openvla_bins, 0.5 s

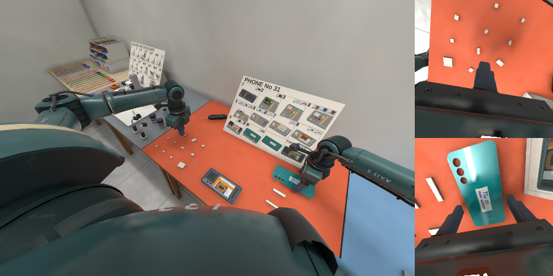R 373 170 564, 0 68 73, 60 -58 55, 88. L -119 -25 650, 1 69 73, 48 -64 60, 0. Base. Head 28 47. Camera 559, 0 -68 -73

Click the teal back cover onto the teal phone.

128 134 135 130 127 127 204 128 128 128 128 128 128 1 128 128 128 128 128
